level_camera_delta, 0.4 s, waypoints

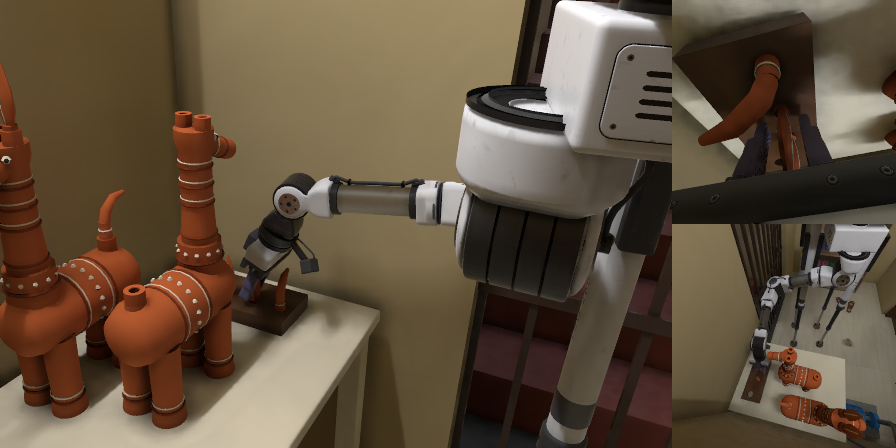R -131 572 935, -37 92 15, -39 -1 -92, 34. Base. Camera 630, 2 42 91, 100 -5 0

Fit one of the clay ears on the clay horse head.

R500500500500501500473 B500500500
